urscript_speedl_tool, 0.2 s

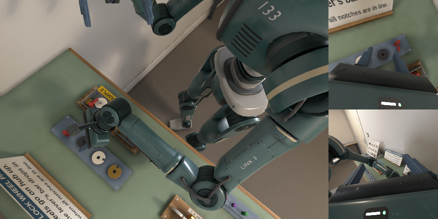R -50 308 320, 25 9 -96, -96 -9 -26, 110. L -183 668 165, -58 80 -16, -28 -1 96, 58. Base. Camera 745, 11 92 39, 99 -12 0

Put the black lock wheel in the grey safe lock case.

speedl(in_tool([0.000, 0.000, 0.000, 0.00, 0.00, 0.00]), a=5) # right
rq_move(0) # right
speedl(in_tool([-0.009, 0.029, 0.044, 0.12, -0.08, -0.11]), a=5) # left
rq_move(121) # left
set_base([0.000, 0.000, 0.00])
